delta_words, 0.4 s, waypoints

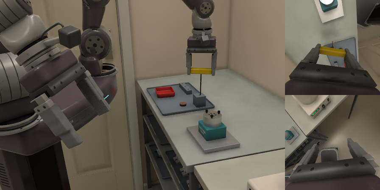R -110 223 433, 48 87 -10, -34 8 -94, 94. L 191 321 970, -1 100 1, -97 -1 26, 75. Base. Camera 503, -3 38 92, 100 7 0

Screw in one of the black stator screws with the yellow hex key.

R right 0 tipaway 0 L left 17 up 15 near 83 ccw 32 close 10 B500500500
